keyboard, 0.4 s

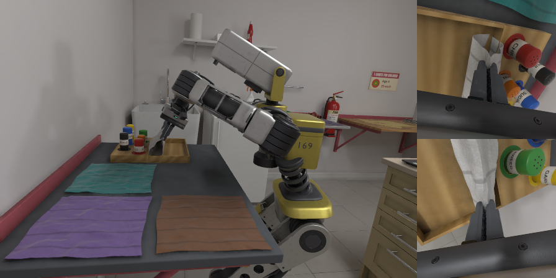R -207 264 1214, -45 89 -7, -88 -45 -14, 3. L -178 263 1020, -45 89 -7, -88 -46 -14, 3. Base. Camera 363, 2 25 97, 100 -6 0

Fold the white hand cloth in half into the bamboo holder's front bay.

R> d12 f11 w1 k1 j3 z3 L> d12 f10 w2 j3 z2
